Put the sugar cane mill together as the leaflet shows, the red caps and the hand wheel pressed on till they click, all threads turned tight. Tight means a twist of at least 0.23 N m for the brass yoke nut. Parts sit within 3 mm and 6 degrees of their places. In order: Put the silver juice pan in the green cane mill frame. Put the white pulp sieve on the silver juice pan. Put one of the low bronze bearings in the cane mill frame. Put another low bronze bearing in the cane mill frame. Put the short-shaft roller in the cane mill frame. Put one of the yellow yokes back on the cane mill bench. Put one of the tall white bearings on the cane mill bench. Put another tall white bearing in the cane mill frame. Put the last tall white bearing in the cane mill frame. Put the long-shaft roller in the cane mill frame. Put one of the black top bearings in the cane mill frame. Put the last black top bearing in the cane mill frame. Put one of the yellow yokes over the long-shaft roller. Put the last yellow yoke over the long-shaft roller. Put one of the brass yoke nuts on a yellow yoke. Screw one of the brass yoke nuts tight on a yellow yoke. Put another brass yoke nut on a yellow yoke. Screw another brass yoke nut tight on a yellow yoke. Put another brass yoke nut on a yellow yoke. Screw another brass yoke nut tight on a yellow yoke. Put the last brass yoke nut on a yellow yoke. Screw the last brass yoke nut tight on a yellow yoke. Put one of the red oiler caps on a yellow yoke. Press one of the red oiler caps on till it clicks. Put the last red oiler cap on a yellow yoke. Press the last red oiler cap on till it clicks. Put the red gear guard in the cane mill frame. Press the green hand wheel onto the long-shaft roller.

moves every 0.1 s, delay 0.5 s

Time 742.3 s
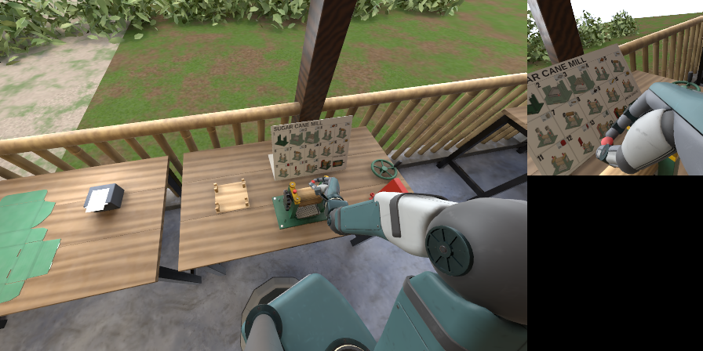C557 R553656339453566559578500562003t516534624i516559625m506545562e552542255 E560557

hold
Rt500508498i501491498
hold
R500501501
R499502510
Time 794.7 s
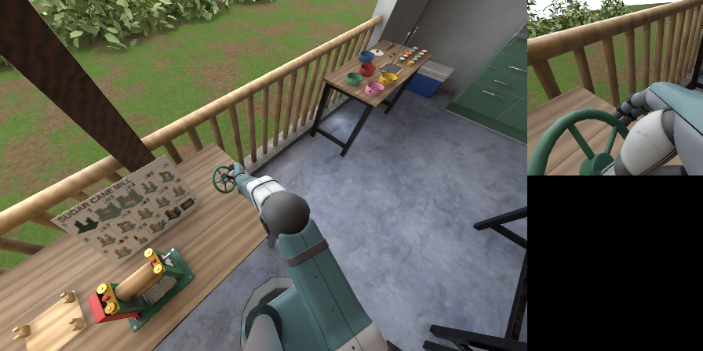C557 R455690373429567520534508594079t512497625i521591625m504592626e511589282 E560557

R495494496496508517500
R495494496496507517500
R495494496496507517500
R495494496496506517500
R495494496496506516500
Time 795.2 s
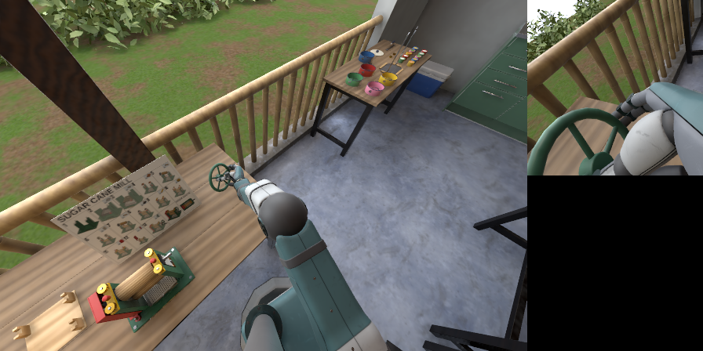C557 R452686372416545531545525586079t513497625i521591625m504592626e510589281 E560557

R495494496496505515500t508548496
R496495497497504512500
R497496498498503509500
R498497498
hold
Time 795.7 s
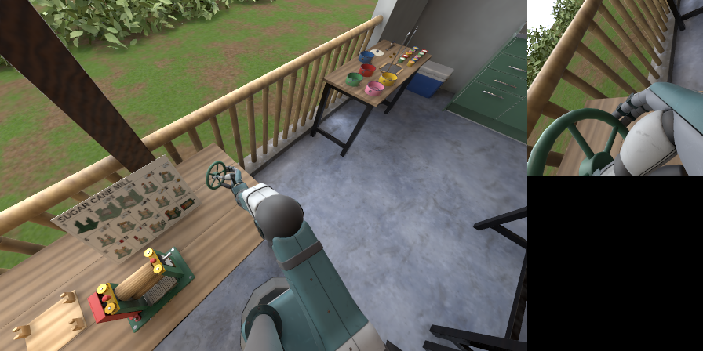C557 R449683371411520541545544577079t513497625i521591625m504592626e508590280 E560557

hold
hold
hold
hold
R499498498499500501500
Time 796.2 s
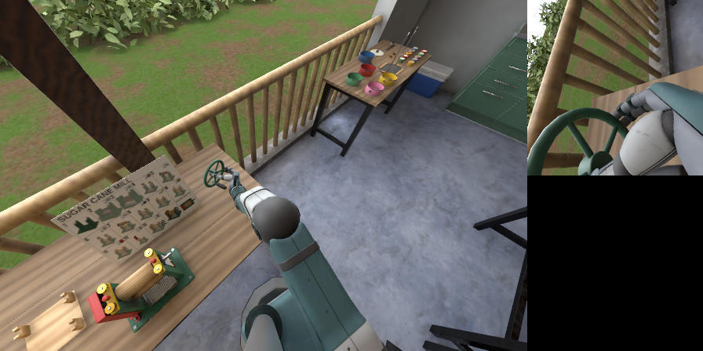C557 R448680370411505546541556572079t515497625i521591625m504592625e507591280 E560557

hold
hold
hold
B504500500
B516500500
B532500500
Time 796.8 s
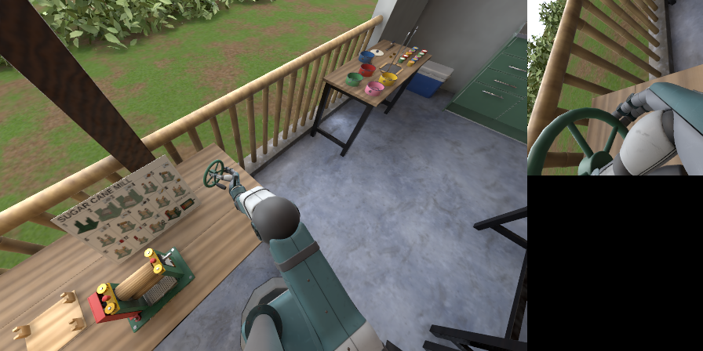C557 R448680370411505546540556572079t515497625i521591625m504592625e506591280 E560557

B546500500
B552500500
B550500500
B540500500
B526500500
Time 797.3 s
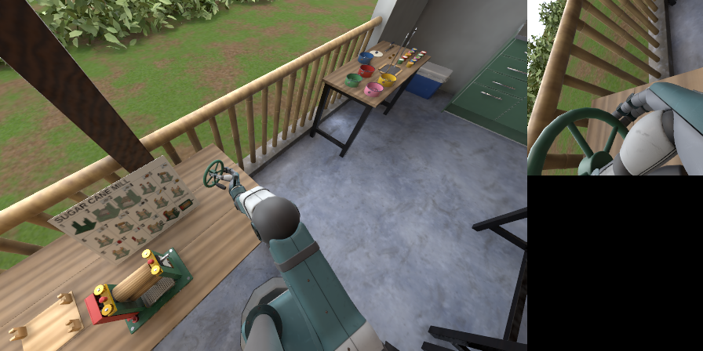C557 R448680370411505546541556572079t515497625i521591625m504592625e508591281 E560557

B511500502
B505500506
Rt505547497 B509500514
B517500523
B525501532
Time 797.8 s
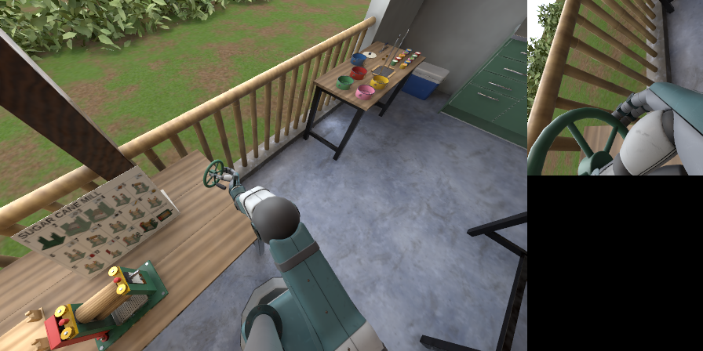C558 R447680369411505546540557572079t515497625i521591625m504592625e504591279 E560557

R499498499 B532501541
B538502548
B543502554
R500499499 B548503560
B552503566
